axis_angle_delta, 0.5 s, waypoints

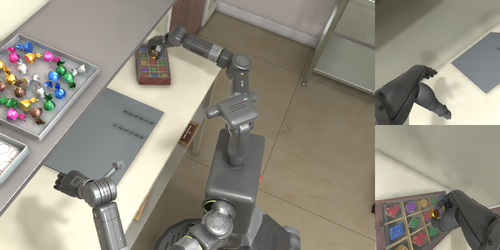R 497 -649 74, 2 -5 -100, 89 -46 4, 10, tips 16 30 124, 16 65 125, 7 46 63, -10 43 56, -22 42 51. L 495 238 267, 6 -17 -98, -94 33 -11, 96, tips 15 12 123, 21 -106 124, 4 -106 125, -13 -107 122, -28 -104 102. Base. Camera 157 868 1495, 5 -63 -77, -96 -24 13

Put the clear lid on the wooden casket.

right position: 0.0 0.1 0.0; rotation: 0.18 -0.23 0.96 1.5; gripper: 0.0; thumb: 0.1 1.5 -0.4; index: 0.1 -1.4 -0.4; middle: 0.0 0.0 0.0; ring: 0.0 0.0 0.0; little: 0.0 0.0 0.0
left position: 0.0 0.0 0.0
base: 0.0 0.0 0.0
